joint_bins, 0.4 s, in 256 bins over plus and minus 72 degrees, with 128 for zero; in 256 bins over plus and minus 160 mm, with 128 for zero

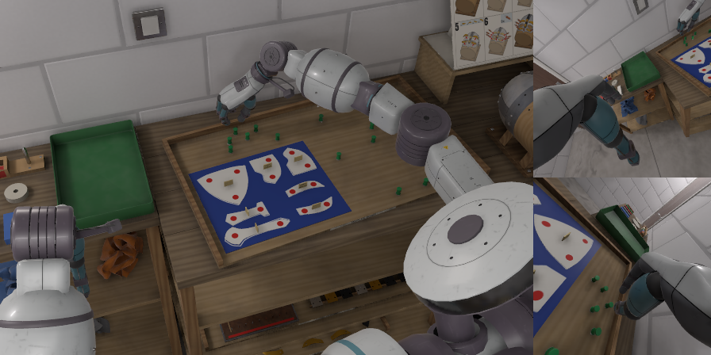R joints 131 10 -96 36 125 -60 -69, 1038 20 82, 27 -1 -96, 12 99 2, 10, tips 21 36 154, 23 79 155, 9 54 93. L joints 44 86 33 111 88 -95 19, 561 563 310, 0 0 -100, -100 0 0, 119, tips 21 14 152, 30 -130 154, 6 -130 154. Torso joints 294. Base. Camera -179 544 1221, 61 -32 -72, -45 -89 1

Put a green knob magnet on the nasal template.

126 112 132 93 133 108 118 22 128 128 128 128 128 128 128 128 128 128 129 128 128 128 128 128 255 128 128 128 128 128 128 128 128 128 128 128 128 128
